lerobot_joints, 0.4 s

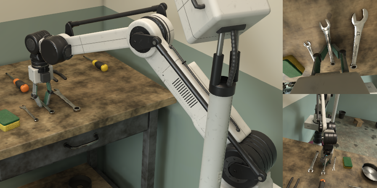R joints -16 51 110 0 90 17, 835 224 10, 0 0 -100, -2 -100 0, 14. Torso joints 248. Camera -639 920 873, 70 -56 -45, -61 -79 4
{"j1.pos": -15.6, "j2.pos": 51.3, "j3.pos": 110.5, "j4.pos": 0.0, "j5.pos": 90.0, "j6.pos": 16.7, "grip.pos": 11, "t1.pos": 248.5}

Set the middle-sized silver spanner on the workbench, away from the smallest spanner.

{"j1.pos": -15.3, "j2.pos": 49.5, "j3.pos": 107.5, "j4.pos": 0.0, "j5.pos": 90.0, "j6.pos": 16.4, "grip.pos": 0, "t1.pos": 248.5}
